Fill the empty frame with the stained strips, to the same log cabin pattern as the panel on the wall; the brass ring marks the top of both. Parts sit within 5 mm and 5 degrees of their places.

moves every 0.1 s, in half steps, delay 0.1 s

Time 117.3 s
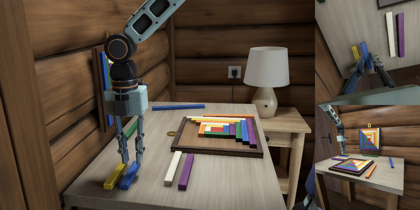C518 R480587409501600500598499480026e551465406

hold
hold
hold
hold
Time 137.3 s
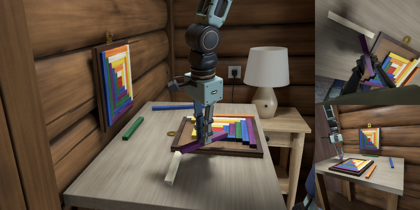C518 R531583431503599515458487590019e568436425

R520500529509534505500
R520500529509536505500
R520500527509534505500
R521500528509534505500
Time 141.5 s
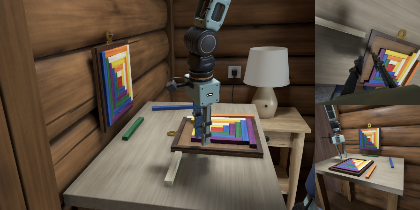C518 R529585435504599516462487591032e566438427

R472498476492466498500
R473500474492466498500
R472502476492466498500
R472502476492464498500
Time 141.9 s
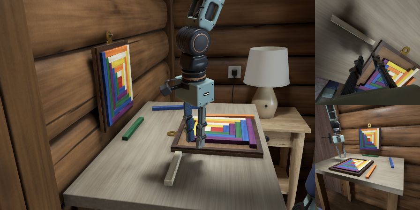C518 R524585430503599512442491581032e565439430

R472500476492464498500
R473500474494466499500
R473502474494466499500
R472502476494466499500
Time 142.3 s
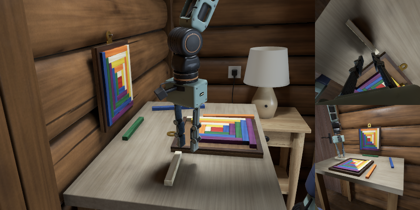C518 R518585425501600508422496563032e563442435

R474502477494466499500
R474502477493466501500
R472502476493466501500
R476504478493468501500
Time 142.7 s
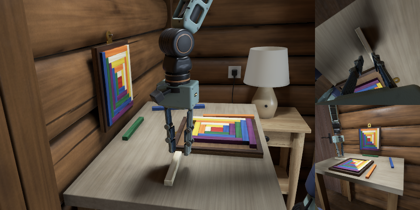C518 R512586420501600503409499541032e561446438

R480506482495474502500
R486506488496482503500
R491506491497488501500
R496504495
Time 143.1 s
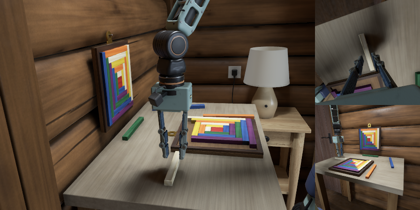C518 R508587416500600500403500524032e559449441

R498502499
hold
hold
R500512500
R500524500
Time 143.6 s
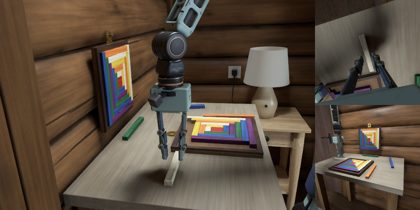C518 R508587416500600500403500523032e559450442

R500526500
R500522500
R501516498
R500510500
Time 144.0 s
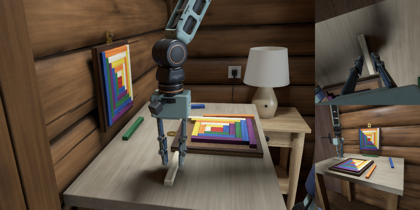C518 R508592416500600500403500523032e557453441

R500504500
R500502500
R500500500500500500482
R500500500
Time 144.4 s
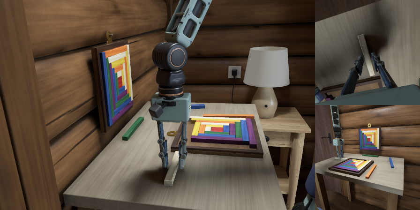C518 R508594416500600500403500523032e556454441

hold
hold
R500498500
R500486500500500500494
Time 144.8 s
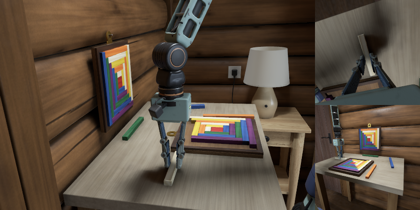C518 R508594416500600500403500523019e556454441

R501472503
R506460519499500497500
R511454538498500495500
R517464566498500492500
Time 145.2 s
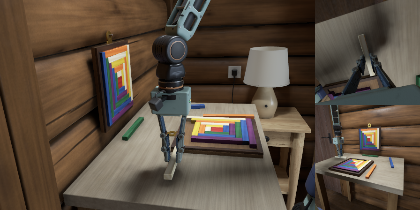C518 R508588417500600500403500523019e558451442

R522480585498500487500
R524492595497500485500
R524498597497500485500
R525502596496500486500
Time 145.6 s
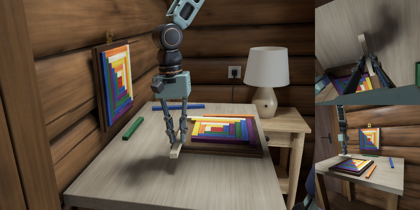C518 R512583434508600498403509523019e564449454

R525502596498500487500
R525500596498500487500
R525502593498500487500e515526552
R522504585498500487500
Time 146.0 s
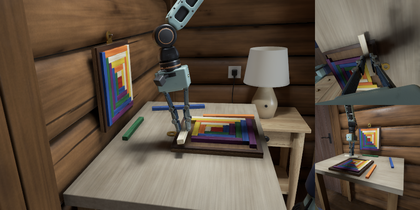C518 R518583455518598495404519522019e568453467

R518506571499500490500
R514506551499500493500
R509508530
R503504515501500498500
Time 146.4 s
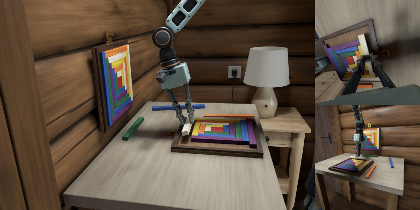C518 R522584470526596493406527522019e570458475

hold
R500500500
hold
R501502498
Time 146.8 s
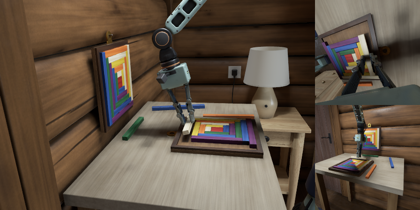C518 R523585472526596493406527522019e570459475

R498512499
R498522499
R500524500
R504518502
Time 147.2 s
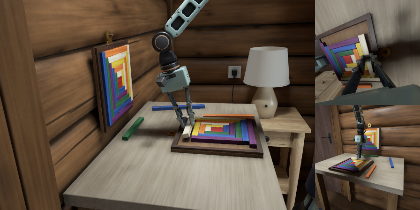C518 R522588472527596493406527522019e569461475

R505512503
R508506502
R504502502
R497500501
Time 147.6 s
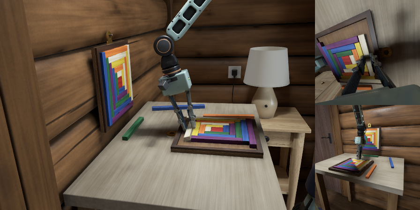C518 R524590473526596493406527522019e569462476

hold
R498500499500500500510
R500500500500500500507
hold
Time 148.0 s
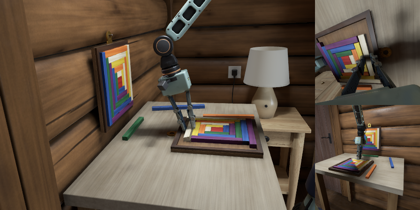C518 R523590473526596493406527522025e568462476

hold
R500498500
R497488501
R492478502501500503500
R470476509503500511500
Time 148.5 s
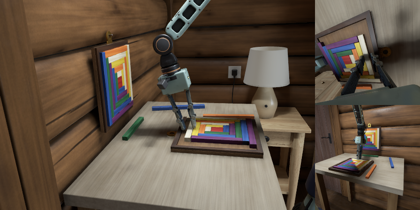C518 R523589473526596493406527522026e569462476

R445482518506500519500
R425490525506500526500
R415498527506500531500
R411500529507500533500
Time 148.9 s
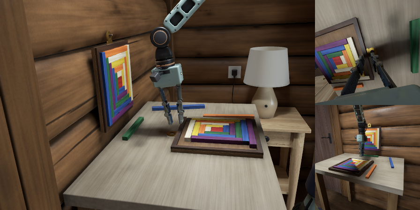C518 R510585477511599497403511523026e569459475

R410500528509500534500
R410500528509500534500
R412500527508500532500
R420502525507500529500
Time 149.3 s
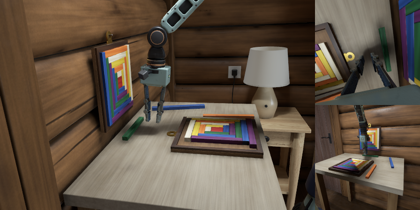C518 R491585483487599503404487523026e569461475

R432502520506500526500
R451502514506500519500
R469502511504500514500
R485502506
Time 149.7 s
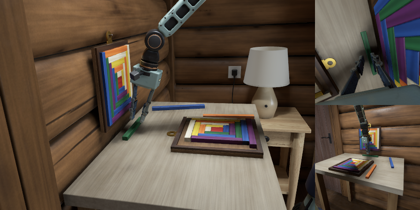C518 R478586487472596507407471522026e566464474

hold
hold
hold
R495518502
R492532502
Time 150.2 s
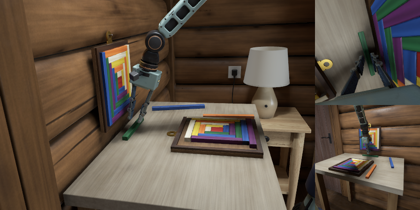C518 R477586487470595507408469522026e566465474

R490536501
R490530501
R493522501
R497514501
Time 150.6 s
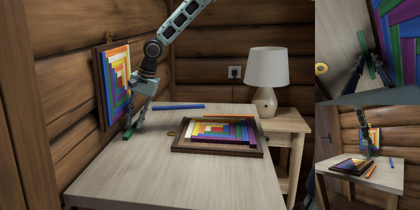C518 R475592488470595507408469522026e564471474

R497504501
hold
hold
R502500501500500500488
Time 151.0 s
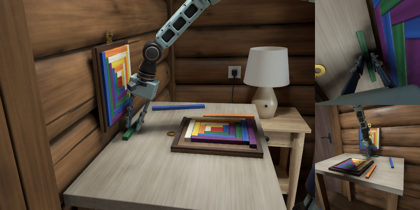C518 R474594488470595507408469522026e563473474

hold
hold
hold
R500498500
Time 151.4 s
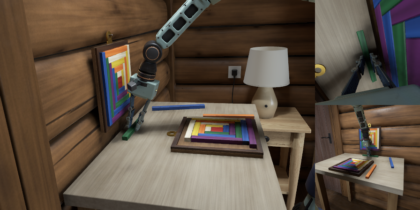C518 R474594488470595507408469522020e563472474

R504488497500500500492
R511474497500502500500
R524460490499510497500
R537456479497518496500
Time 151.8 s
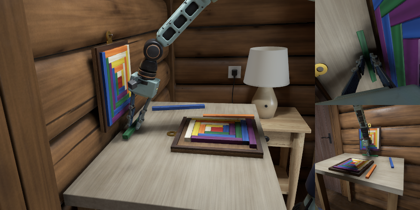C518 R475592488469595507408469522020e564469474

R544466469498526495500
R548480467499532493500e500448454
R549492465499536493500
R550498463500536496500
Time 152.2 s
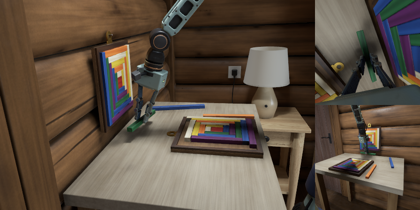C518 R484585482474596511412472539020e565457467

R548498462500536496500
R550500463500536496500
R549500465502536496500
R549500465502536496500
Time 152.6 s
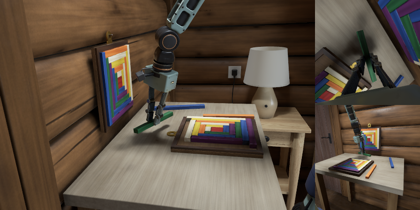C518 R495584474481597517426474562020e564449454

R550500463504538497500
R551500464504538497500
R550500463504536497500
R549498465505536498500
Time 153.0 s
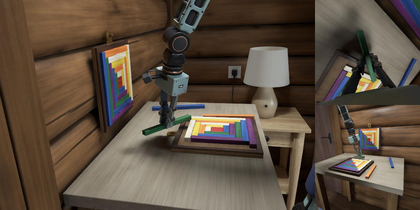C518 R506584466487596524445473579020e562444439

R551500464507536499500
R550500463507536499500
R549500465507536499500
R549500465506536501500
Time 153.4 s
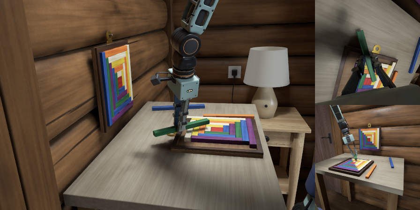C518 R517584458495595530468470590020e562442424

R550500463508534502500
R550500463510534503500
R549500465510536503500
R548502467510534503500
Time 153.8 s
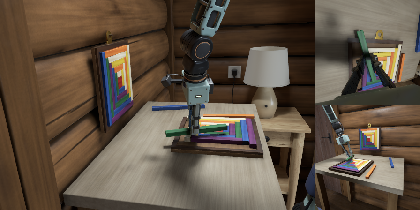C518 R529584450502593537497463593020e565442406

R544504469510530503500
R538504473510526503500
R527506480506518501500
R517506489504512502500
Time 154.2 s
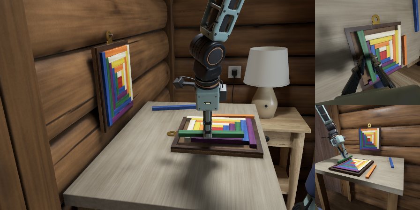C518 R537585444508591542516458589020e566443397

R507504495
hold
hold
hold
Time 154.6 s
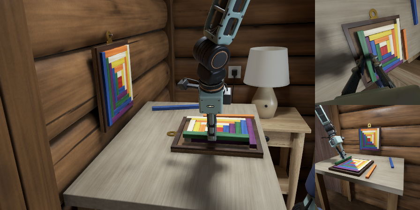C518 R539586442510590543521456588020e567444395

R498512499
R499522497
R502524501
R504518502
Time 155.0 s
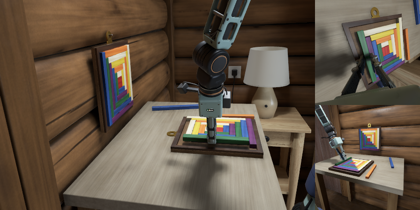C518 R539589442510590543521456588020e565446394

R507512504
R507506504
hold
hold
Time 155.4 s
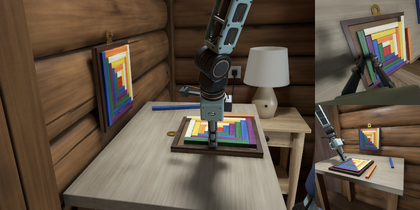C518 R540591443509590542521457588020e564448394

hold
R503502499500500500510
R503502499500500500506
R498500499
hold
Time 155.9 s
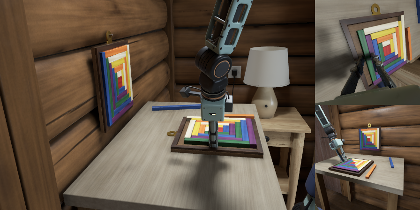C518 R540591443509590542521457588028e564448393

R500498500
R502486501
R503476506498500499500
R512474529493500501500
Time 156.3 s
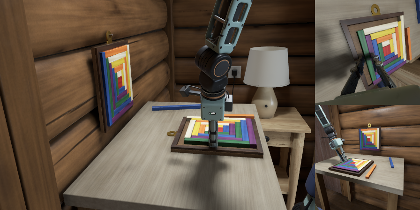C518 R540590443509590542521457588026e565447394

R521476554490498501500
R530484575486498501500
R534494584483498502506
R536500593482498504500
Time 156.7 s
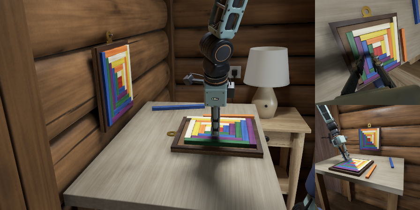C518 R544585453508593536520463591026e566440407

R537500591482496504500
R537500591483496502500
R537500591483498502500
R536500593482498504500
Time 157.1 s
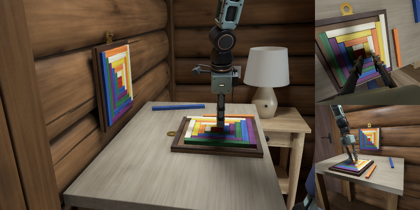C518 R552585473505597524518476595032e569435435

R537500591482498504500
R538502593484498505500
R537502591484498505500
R535504583485498503500
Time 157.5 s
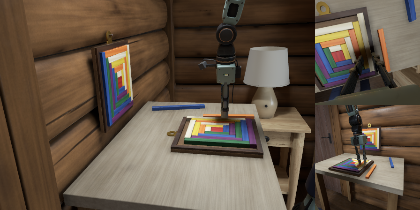C518 R560585493502599511517489598032e584434465

R531506569486498504500
R522510548491500504500
R512510529495500502500
R505506512
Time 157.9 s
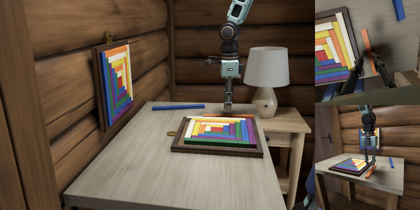C518 R566587508499600500516500599032e600440484

hold
hold
hold
R499512502
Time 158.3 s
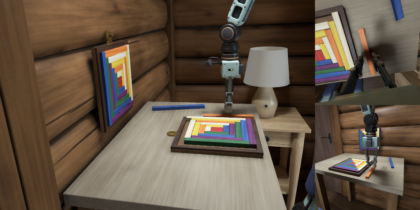C518 R567587509500600500515500599032e600440485

R499524502
R500526500
R500522500
R500516500
